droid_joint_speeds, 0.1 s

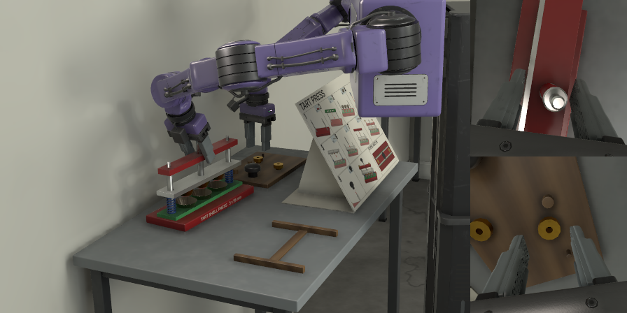R joints 97 87 50 112 57 70 -44, 374 -421 66, 0 0 -100, 81 -59 0, 46. L joints 85 7 73 66 100 71 -90, 498 -93 140, -22 -40 -89, -88 48 0, 50. Torso joints 829. Base. Camera 234 1738 723, 9 -95 -30, -100 -8 -4

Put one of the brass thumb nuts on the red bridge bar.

[-0.12, -0.18, -0.07, -0.17, 0.10, -0.27, 0.12, 0.51, 0.15, 0.08, 0.04, 0.14, 0.01, 0.09, 0.05, 0.47, 0.000, 0.000, 0.000, 0.00]
